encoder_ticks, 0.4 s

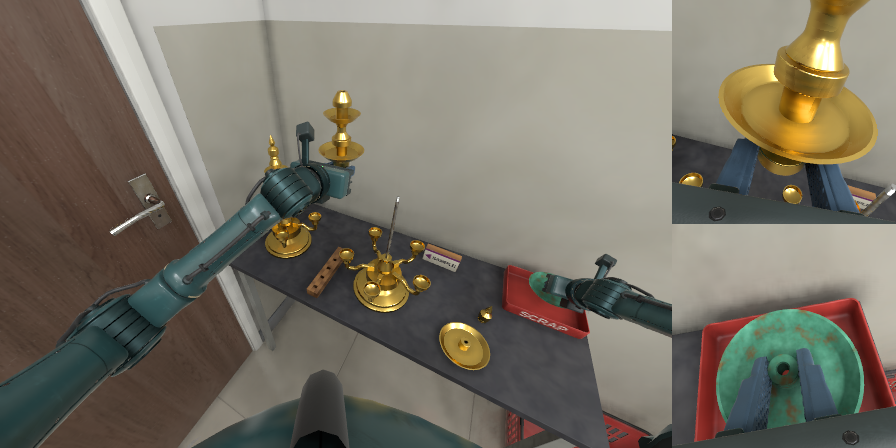R joints 38 70 -72 69 28 -22 74, 499 -620 83, 61 -35 -71, -48 -87 1, 23. L joints 51 14 -50 98 11 -54 -143, 617 -37 390, 85 -45 -27, -47 -89 0, 36. Torso joints 446. Base. Camera 115 -4 663, 76 -3 -65, -4 -100 0
2476,2847,1224,2829,2369,1796,2892,23,2627,2202,1474,3167,2170,1430,422,36,446,0,0,2048

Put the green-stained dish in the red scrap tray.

2436,2767,1250,2722,2309,1842,2922,0,2626,2204,1475,3173,2167,1430,423,26,447,0,0,2048
